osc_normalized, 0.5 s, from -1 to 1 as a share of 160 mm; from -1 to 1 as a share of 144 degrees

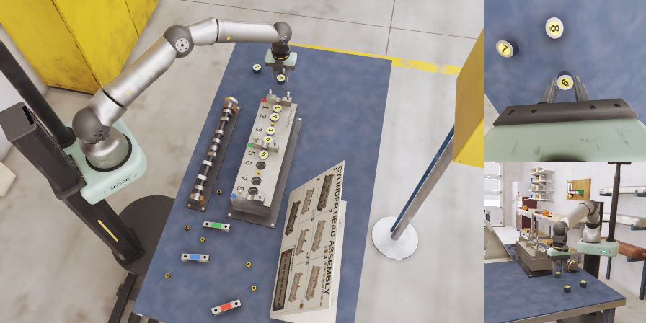R 738 -65 61, 0 -1 -100, 65 -76 1, 31. Base. Camera 64 -971 1347, 23 46 -86, 83 -55 -7

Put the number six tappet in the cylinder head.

[-0.220, -0.214, 0.672, 0.000, 0.000, 0.000, 0.61, 0.000, 0.000, 0.000]
